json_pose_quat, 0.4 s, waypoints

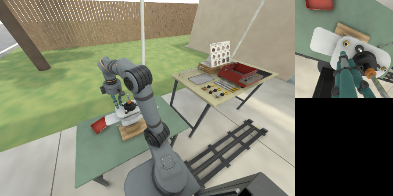R 547 97 351, 1 0 -100, 91 -41 1, 20. Base. Camera 15 131 863, 66 -34 -67, -45 -89 0
{"arm": {"position": [0.547, 0.097, 0.351], "rotation": [0.001, 0.840, 0.542, 0.006], "gripper": 0.020}, "base": [0.000, 0.000, 0.000]}

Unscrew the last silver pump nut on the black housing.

{"arm": {"position": [0.503, 0.063, 0.346], "rotation": [0.002, 0.938, 0.347, 0.004]}}
